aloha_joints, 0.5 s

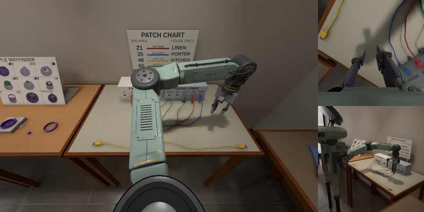R joints -13 103 85 95 -103 -94 -38, 653 -309 105, 1 0 -100, 71 70 1, 30. Torso joints 618. Base. Head 0 45. Camera 238 0 551, 71 0 -70, 0 -100 0
[-0.223, 1.793, 1.483, 1.663, -1.790, -1.635, -0.660, 0.25, 0.618, 0.000, 0.000, 0.000, 0.001, 0.779]

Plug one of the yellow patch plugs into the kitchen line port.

[-0.045, 1.761, 1.455, 1.826, -1.785, -1.633, -0.356, 0.25, 0.618, 0.000, 0.000, 0.000, 0.001, 0.778]
